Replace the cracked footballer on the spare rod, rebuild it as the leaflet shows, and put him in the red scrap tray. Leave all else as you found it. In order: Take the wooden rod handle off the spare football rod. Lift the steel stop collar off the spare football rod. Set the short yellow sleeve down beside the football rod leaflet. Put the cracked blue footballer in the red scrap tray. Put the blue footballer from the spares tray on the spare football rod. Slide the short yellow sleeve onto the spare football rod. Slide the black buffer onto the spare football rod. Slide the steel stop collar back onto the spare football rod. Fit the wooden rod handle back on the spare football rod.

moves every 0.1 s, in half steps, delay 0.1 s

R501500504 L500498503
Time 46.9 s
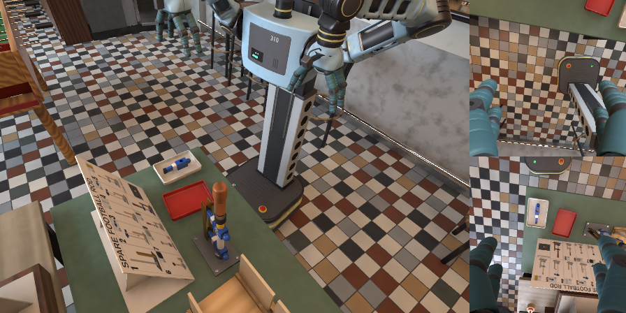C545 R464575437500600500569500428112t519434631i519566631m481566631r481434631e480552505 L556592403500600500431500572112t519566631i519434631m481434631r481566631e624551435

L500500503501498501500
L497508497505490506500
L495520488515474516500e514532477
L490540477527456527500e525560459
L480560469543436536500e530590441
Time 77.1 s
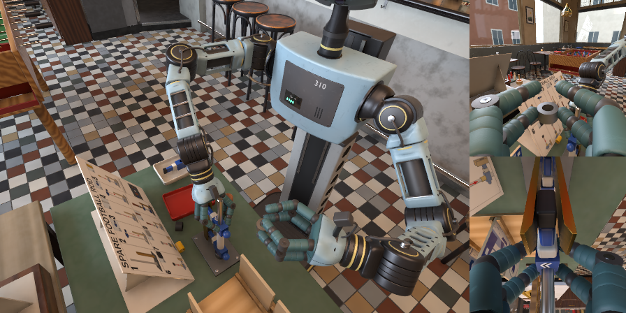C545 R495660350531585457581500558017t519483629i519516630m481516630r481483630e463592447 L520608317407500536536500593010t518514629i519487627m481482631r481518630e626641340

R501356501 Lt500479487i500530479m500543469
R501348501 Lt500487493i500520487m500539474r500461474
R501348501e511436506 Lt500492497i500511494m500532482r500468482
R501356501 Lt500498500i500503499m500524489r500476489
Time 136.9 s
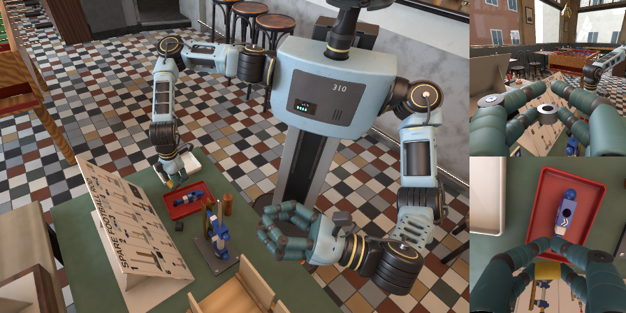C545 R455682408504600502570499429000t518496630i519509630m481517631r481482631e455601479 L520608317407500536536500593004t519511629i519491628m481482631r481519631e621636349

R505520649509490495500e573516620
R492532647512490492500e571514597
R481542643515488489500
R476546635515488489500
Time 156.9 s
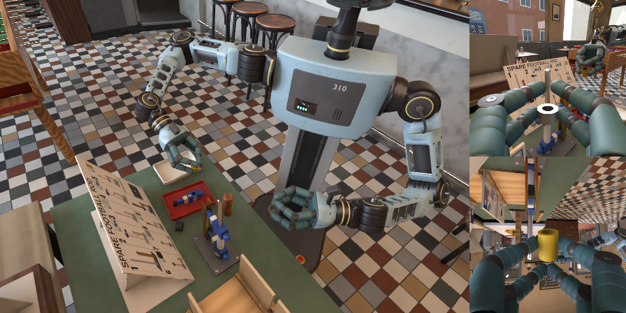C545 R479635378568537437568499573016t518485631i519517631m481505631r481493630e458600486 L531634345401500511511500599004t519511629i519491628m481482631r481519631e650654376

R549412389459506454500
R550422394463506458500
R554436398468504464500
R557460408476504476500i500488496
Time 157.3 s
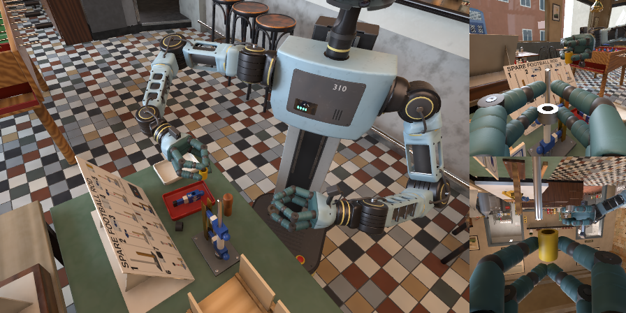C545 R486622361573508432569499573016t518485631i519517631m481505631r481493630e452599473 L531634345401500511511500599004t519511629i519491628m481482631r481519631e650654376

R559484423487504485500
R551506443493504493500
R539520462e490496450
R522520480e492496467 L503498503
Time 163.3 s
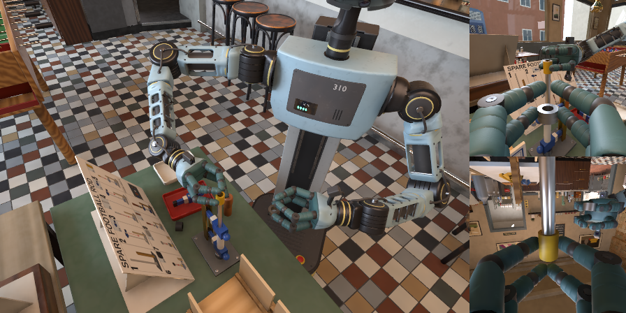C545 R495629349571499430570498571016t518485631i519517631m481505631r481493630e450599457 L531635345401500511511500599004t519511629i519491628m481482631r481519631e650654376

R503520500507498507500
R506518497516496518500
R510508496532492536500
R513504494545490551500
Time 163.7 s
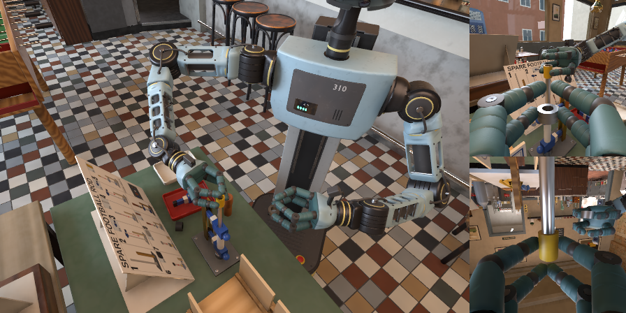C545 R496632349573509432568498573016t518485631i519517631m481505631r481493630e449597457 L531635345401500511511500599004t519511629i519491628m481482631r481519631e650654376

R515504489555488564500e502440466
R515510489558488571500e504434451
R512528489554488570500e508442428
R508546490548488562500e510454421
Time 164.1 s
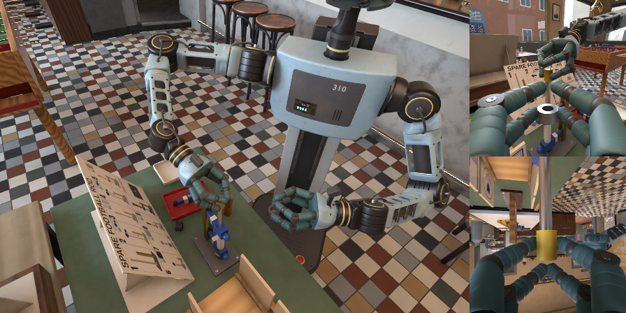C545 R498634348569545444563499577015t518484631i519515630m481505631r481493630e450591453 L531635344401500511511500599004t519511629i519491628m481482631r481519631e650654376

R505566493533492546500e509476430
R502578496520494528500t500510496i500490497
R500586500
R500586503
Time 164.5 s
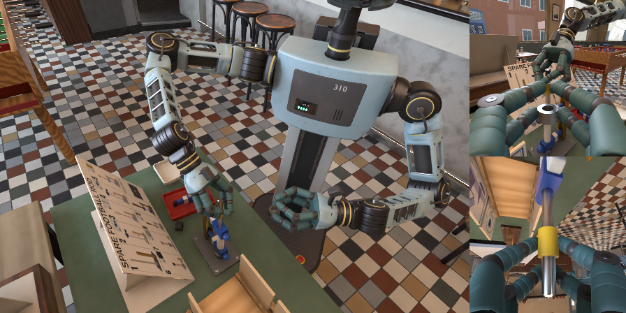C545 R499646346558570458559499580015t518486630i519517631m481505631r481493630e451586442 L532635344401500511511500599004t519511629i519491628m481482631r481519631e650654376

R500574503t500508497i500488495
R500558503t500506498i500490497m500491496r500509496
R500536503t500502500i500497499m500497499r500503499
Rt500499500i500501500m500501500r500499500
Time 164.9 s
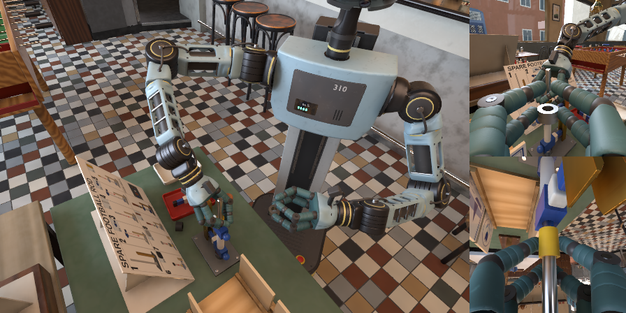C545 R499657346557570458559499581016t518485630i519517631m481505631r481493631e451590439 L531635344401500511511500599004t519511629i519491628m481482631r481519631e650654376

Rt500497500i500503500m500503500r500497500
Rt500495500i500505500m500505500r500495500
Rt500486500i500512499m500519500r500483500
Rt500489500i500508499
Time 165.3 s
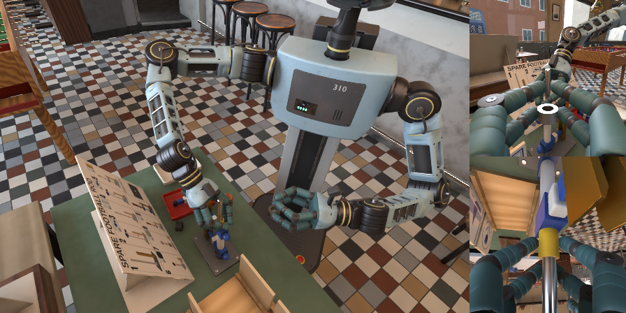C545 R498658347557570458559500580028t518479631i519523632m481512631r481487631e451590439 L531635345401500511511500599004t519511629i519491628m481482631r481519631e650654376

Rt500495500i500504500
Rr500494500
Ri500499500
Ri500499500
Rm500501500
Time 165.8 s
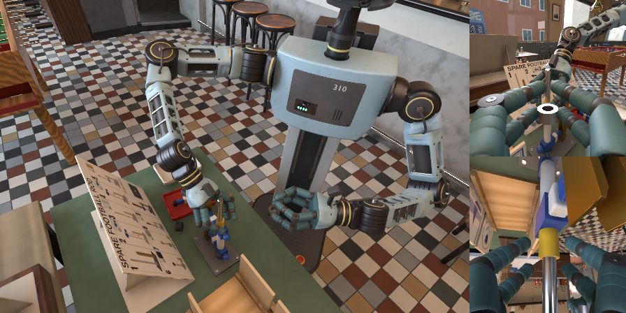C545 R498658347557570458559500580037t518474631i519526631m481526631r481475631e451590439 L531635345401500511511500599004t519511629i519491628m481482631r481519631e650654376

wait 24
R491486511t500498500i500502500m500502500r500497500
R478470520
R461450532
R445440541500496500500r500499500
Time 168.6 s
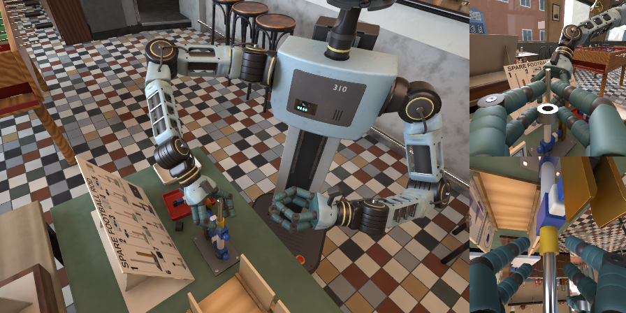C545 R495654349557570458560500580040t518472631i519528631m481527631r481472631e450590443 L531635344401500511511500599004t519511629i519491628m481482631r481519631e650654376

R424440547501484501500
R404452551504470504500
R392478551507458510500
R390506551509450516500e503492479
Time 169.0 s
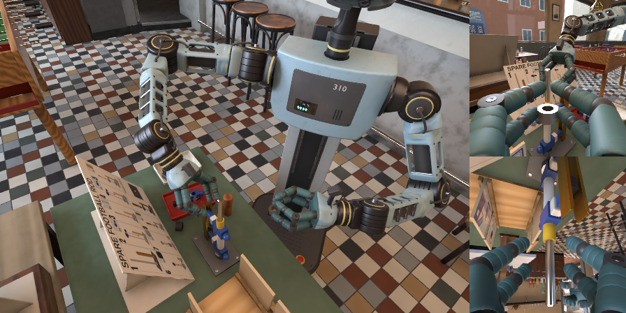C545 R482647356560572466550500587040t518472631i519528631m481528631r481472631e450590450 L531634345401500511511500599004t519511629i519491628m481482631r481519631e650654376

R401544548513450529500
R415578546515452540500
R434604543517458552500e502512463
R451622544518462562500e502516466
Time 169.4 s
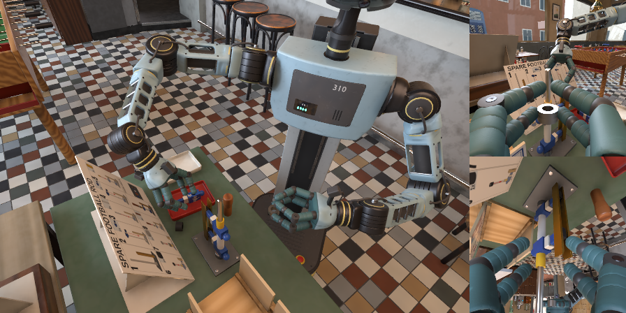C545 R467656364553584485526500596040t518472631i519528631m481528631r481472631e450590445 L531635345401500511511500599004t519511629i519491628m481482631r481519631e650654376

R471632542516466572500e501520475
R489636542513468577500e501526475
R502632536507472571500e503528470
R511624528504476561500e502536469
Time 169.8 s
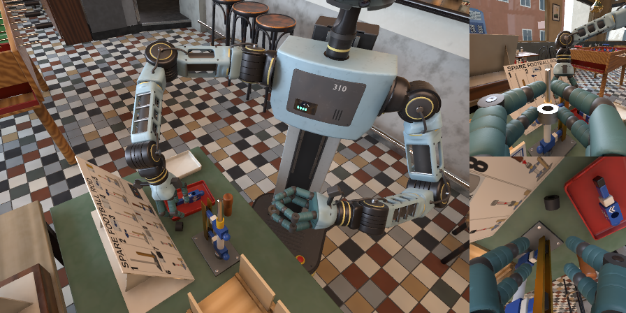C545 R463675370524597498512499599040t518472631i519528631m481528631r481472631e450592442 L531635345401500511511500599004t519511629i519491628m481482631r481519631e650654376

R512604516501482543500e506536471
R509580510499490525500e506536473
R507550505
R504526504
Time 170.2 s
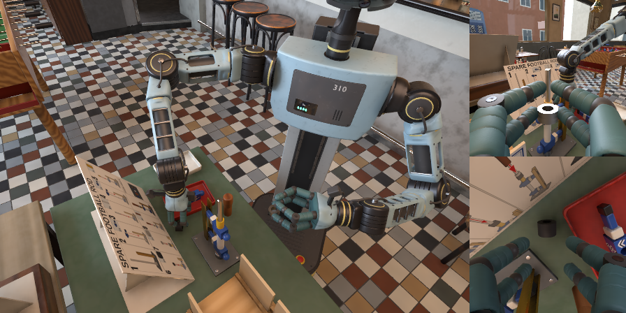C545 R464691372502600501503499600040t518472631i519528631m481528631r481472631e451597438 L531635344401500511511500599004t519511629i519491628m481482631r481519631e650654376

hold
hold
hold
hold
hold
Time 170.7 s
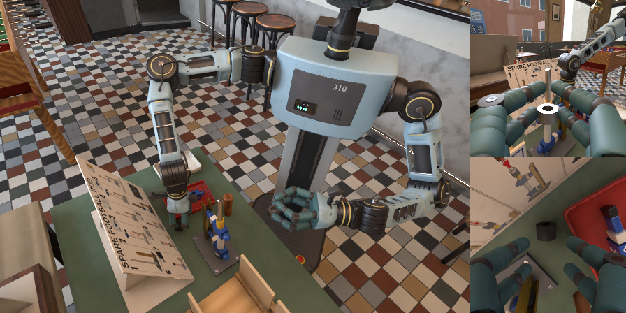C545 R464693373501600500502500600040t518472631i519528631m481528631r481472631e451599437 L531635345401500511511500599004t519511629i519491628m481482631r481519631e650654376

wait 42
R506516500500498500500t500502500i500498500m500499500r500501500
R507534499i500495499m500495499r500505499
R508548500t501500500i500499500m500499500r500501500
R506554500499498501500t500500501
R504550502i500501500
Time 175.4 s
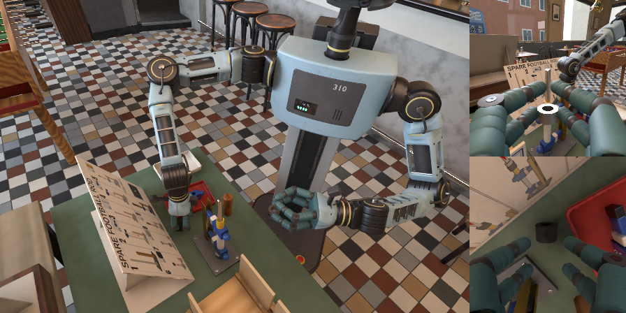C545 R464698372501600501502499600037t519473631i519526631m481526631r481474631e452602434 L531635345401500511511500599004t519511629i519491628m481482631r481519631e650654376

R503542500t500501500
R504528502
R503514500500500500500
R501506501
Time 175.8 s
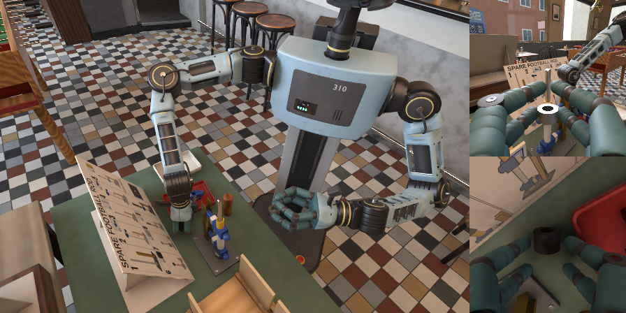C545 R465705372500600500501500600037t519474631i519526631m481526631r481474631e453604432 L531635345401500511511500599004t519511629i519491628m481482631r481519631e650654376

Rt500505500i500495500m500495500r500505500
hold
Rt500505500m500495500
Rt500505500i500495500m500495500r500505500
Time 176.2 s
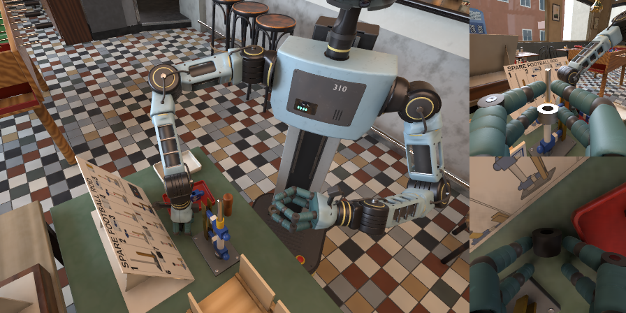C545 R465706372500600500501500600029t519478631i519523631m481523631r481477631e453604432 L531635345401500511511500599004t519511629i519491628m481482631r481519631e650654376

Rt499500500i500500501m500495500r500505500
Rt500499500m500495500
Rm500495500r500505500
Ri500500499m500495500r500505500
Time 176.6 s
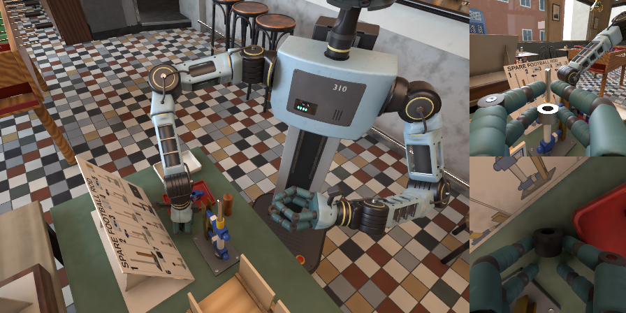C545 R465706372500600500501500600029t518478631i519523632m481517631r481482631e453604432 L531635345401500511511500599004t519511629i519491628m481482631r481519631e650654376

Rm500495500
Rm500495500r500505500
Rm500495500r500505500
Rm500495500
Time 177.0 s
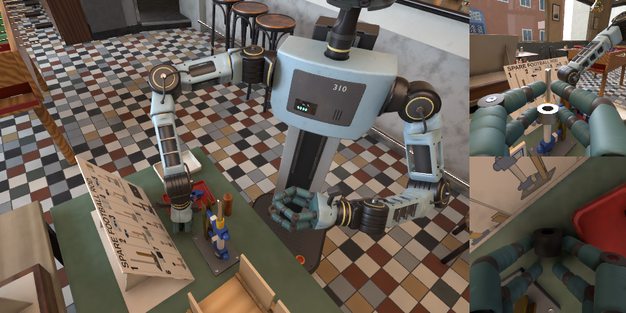C545 R465706372500600500501500600029t519478631i519523631m481512631r481487631e453604432 L531635345401500511511500599004t519511629i519491628m481482631r481519631e650654376

Rm500495500r500505500
Rm500495500r500505500
Rm500496500
Rt500502499i500498499m500498499r500501499
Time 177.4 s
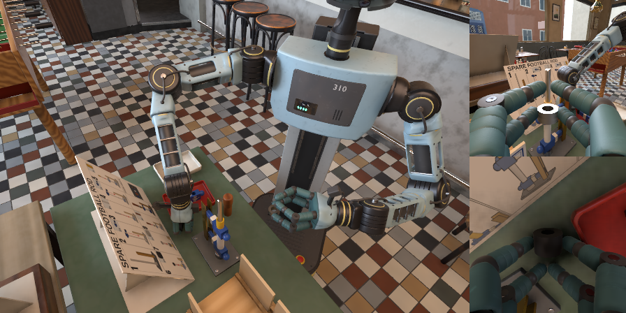C545 R465706372500600500501500600029t519478631i519523631m481507631r481492631e453604432 L531635345401500511511500599004t519511629i519491628m481482631r481519631e650654376

Rt500506499i500493499m500493497r500506497
Rt500505500i500496500m500498499r500504500
Rt500501500m500496499r500504499
Rt500504498i500492497m500491496r500509496
